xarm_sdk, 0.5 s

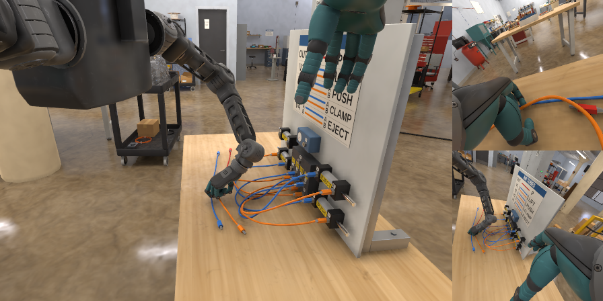R 512 -244 513, -17 7 -98, 39 92 0, 96, tips 15 -12 123, 21 106 124, 4 106 125, -13 107 122. L 242 240 12, -11 14 -98, 78 62 0, 14, tips 17 -27 107, 17 -68 108, 6 -44 74, -10 -40 66. Base. Camera 478 -629 575, -22 90 -38, 97 24 0
right.set_servo_cartesian([511.6, -243.7, 513.2, -179.9, -10.4, 157.1])
right.set_gripper_position(850)
right.move_thumb(15.0, -12.1, 123.1)
right.move_index(21.1, 105.7, 124.2)
right.move_middle(4.0, 106.3, 125.3)
right.move_ring(-12.5, 106.7, 121.6)
left.set_servo_cartesian([241.9, 239.9, 12.2, -180.0, -10.3, 128.4])
left.set_gripper_position(126)
left.move_thumb(17.0, -26.7, 106.7)
left.move_index(17.1, -68.3, 107.7)
left.move_middle(6.3, -43.6, 74.4)
left.move_ring(-9.9, -40.1, 65.9)
base.move(0.0, 0.0, 0.0)

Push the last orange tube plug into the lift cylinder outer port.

right.set_servo_cartesian([511.8, -243.3, 513.2, -179.9, -10.4, 157.1])
right.move_thumb(14.9, -12.0, 123.1)
left.set_servo_cartesian([242.3, 241.1, 67.6, -180.0, -10.3, 128.4])
left.set_gripper_position(121)
left.move_index(17.0, -66.7, 107.7)
left.move_middle(6.3, -43.6, 74.5)
left.move_ring(-9.9, -40.1, 66.0)
